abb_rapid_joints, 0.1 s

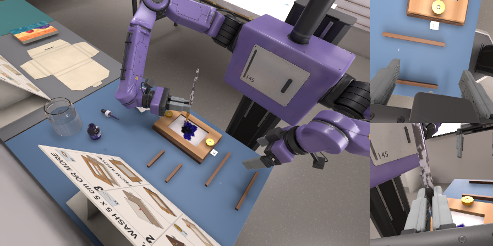R joints 118 45 27 99 54 -110 83, 370 -149 904, -58 81 1, 81 58 0, 11. L joints 138 63 53 136 -42 -69 -4, 358 120 914, 4 -41 -91, -100 -9 0, 94. Torso joints 629. Base. Camera 760 119 1395, -52 -35 -78, -68 72 13
T_ROB_R: MoveAbsJ [118.1,45.2,27.1,99.2,53.9,-109.9,83.0], vmax, fine, tool0;
T_ROB_R: g_MoveTo 10.6;
T_ROB_L: MoveAbsJ [138.3,62.8,52.8,136.1,-42.3,-68.8,-4.3], vmax, fine, tool0;
T_ROB_L: g_MoveTo 93.5;
Set_torso [629.3];
Set_base [0.0,0.0,0.0];

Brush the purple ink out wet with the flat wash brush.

T_ROB_R: MoveAbsJ [115.0,41.6,30.1,94.0,56.4,-111.0,84.2], vmax, fine, tool0;
T_ROB_R: g_MoveTo 0.0;
T_ROB_L: MoveAbsJ [138.2,62.8,52.8,136.0,-42.2,-68.8,-4.4], vmax, fine, tool0;
Set_base [-0.1,0.0,0.0];
